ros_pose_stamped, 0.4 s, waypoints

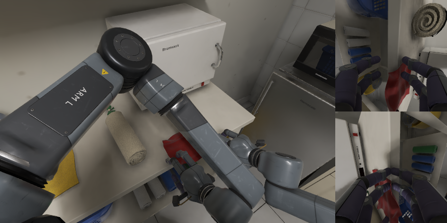R 553 -79 7, 57 58 -58, -41 -41 -81, 0, tips 22 -7 177, 22 8 176, -22 11 177, -22 -9 177. L 415 56 -11, 58 58 -58, 41 41 82, 53, tips 22 36 176, 22 -37 176, -22 -37 176, -22 36 176. Head 14 47. Camera 127 19 605, 66 17 -73, 25 -97 0
right_pose: {position: {x: 0.5531, y: -0.0792, z: 0.0073}, orientation: {x: -0.822, y: 0.340, z: -0.174, w: 0.422}}
right_gripper: {position: 0.0000}
right_thumb: {thumb_x: 0.0220, thumb_y: -0.0068, thumb_z: 0.1765}
right_index: {index_x: 0.0221, index_y: 0.0078, index_z: 0.1763}
right_middle: {middle_x: -0.0221, middle_y: 0.0107, middle_z: 0.1767}
right_ring: {ring_x: -0.0221, ring_y: -0.0089, ring_z: 0.1770}
left_pose: {position: {x: 0.4148, y: 0.0564, z: -0.0108}, orientation: {x: 0.341, y: 0.820, z: 0.425, w: 0.175}}
left_gripper: {position: 0.0534}
left_thumb: {thumb_x: 0.0220, thumb_y: 0.0361, thumb_z: 0.1761}
left_index: {index_x: 0.0221, index_y: -0.0365, index_z: 0.1761}
left_middle: {middle_x: -0.0221, middle_y: -0.0365, middle_z: 0.1757}
left_ring: {ring_x: -0.0221, ring_y: 0.0365, ring_z: 0.1758}
head: {pan: 0.249, tilt: 0.821}

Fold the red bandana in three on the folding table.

right_pose: {position: {x: 0.5552, y: -0.0776, z: 0.0107}, orientation: {x: -0.822, y: 0.340, z: -0.174, w: 0.422}}
right_thumb: {thumb_x: 0.0220, thumb_y: 0.0005, thumb_z: 0.1730}
right_index: {index_x: 0.0221, index_y: -0.0015, index_z: 0.1721}
right_middle: {middle_x: -0.0221, middle_y: -0.0002, middle_z: 0.1723}
right_ring: {ring_x: -0.0221, ring_y: 0.0025, ring_z: 0.1718}
left_pose: {position: {x: 0.4163, y: 0.0571, z: -0.0177}, orientation: {x: 0.342, y: 0.821, z: 0.424, w: 0.175}}
left_gripper: {position: 0.0539}
left_thumb: {thumb_x: 0.0220, thumb_y: 0.0362, thumb_z: 0.1761}
left_index: {index_x: 0.0221, index_y: -0.0370, index_z: 0.1760}
left_middle: {middle_x: -0.0221, middle_y: -0.0366, middle_z: 0.1756}
left_ring: {ring_x: -0.0221, ring_y: 0.0371, ring_z: 0.1757}
head: {pan: 0.253, tilt: 0.822}
